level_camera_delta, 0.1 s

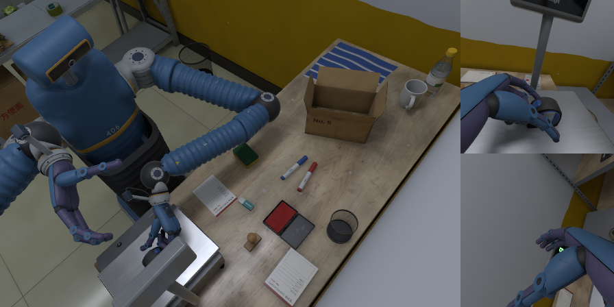R -296 492 239, 97 -3 -22, -19 35 -92, 116, tips 15 -27 139, 23 111 142, 6 111 142, -11 111 137. L -344 881 239, -44 59 -68, -84 1 54, 45, tips 15 1 143, 15 -84 142, 6 -35 80, -8 -32 71. Camera 1032, -11 83 54, 99 13 0

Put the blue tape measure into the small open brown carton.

R500501500500500500500 L499504500500500500499t500500500i500500500m500500500r500500501
